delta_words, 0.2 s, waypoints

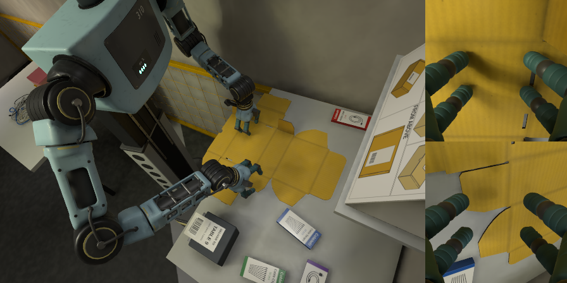R -43 788 341, 38 88 29, 49 -46 74, 48, tips 18 -32 131, 19 32 131, -19 32 131, -19 -32 131. L -37 835 600, 0 100 0, 54 0 84, 48, tips 19 32 131, 19 -32 131, -19 -32 131, -19 32 131. Base. Camera 854, -19 82 54, 98 22 0

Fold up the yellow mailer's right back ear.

R right 2 near 4 tipaway 1 tipright 1 close 1t500500500i500500500m500500501r500501500 L down 6 tipaway 0 open 1t500500500i500500500m500500500r500500500 B500500500
